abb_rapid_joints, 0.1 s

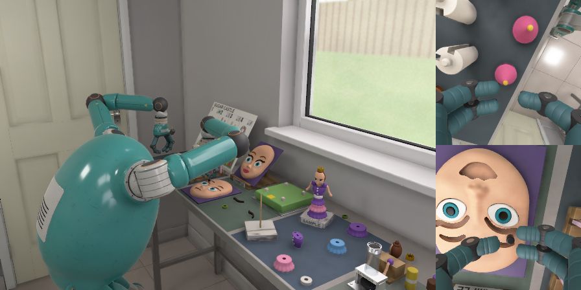R joints 124 25 -77 83 103 -92 -14, 441 92 47, -7 -4 -100, -15 99 -3, 17, tips 0 -18 130, 12 17 131, -12 16 131. L joints 90 118 -54 128 -66 87 -122, 350 379 96, -2 0 -100, -94 -35 1, 20, tips 0 19 130, 12 -18 131, -12 -18 131. Torso joints 386. Base. Camera -289 -1266 675, 48 83 -30, 86 -50 -1
T_ROB_R: MoveAbsJ [124.1,24.8,-77.2,83.1,102.7,-92.1,-13.5], vmax, fine, tool0;
T_ROB_R: g_MoveTo 17.0;
T_ROB_R: Set_thumb [0.0,-17.9,129.6];
T_ROB_R: Set_index [11.5,16.6,130.9];
T_ROB_R: Set_middle [-11.5,16.0,131.0];
T_ROB_L: MoveAbsJ [89.9,118.0,-54.0,128.5,-66.5,87.1,-122.4], vmax, fine, tool0;
T_ROB_L: g_MoveTo 19.7;
T_ROB_L: Set_thumb [0.0,19.3,129.7];
T_ROB_L: Set_index [11.5,-17.6,130.6];
T_ROB_L: Set_middle [-11.5,-17.5,130.9];
Set_torso [386.2];
Set_base [0.0,0.0,0.0];

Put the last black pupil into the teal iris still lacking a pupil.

T_ROB_R: MoveAbsJ [123.0,24.6,-77.7,83.5,101.7,-91.2,-13.6], vmax, fine, tool0;
T_ROB_R: g_MoveTo 16.6;
T_ROB_R: Set_thumb [0.0,-17.7,129.6];
T_ROB_R: Set_index [11.5,16.5,131.2];
T_ROB_R: Set_middle [-11.5,16.4,130.5];
T_ROB_L: g_MoveTo 19.2;
T_ROB_L: Set_thumb [0.0,19.6,129.7];
T_ROB_L: Set_index [11.5,-17.0,130.5];
T_ROB_L: Set_middle [-11.5,-16.9,130.8];
Set_base [0.0,-0.2,0.0];
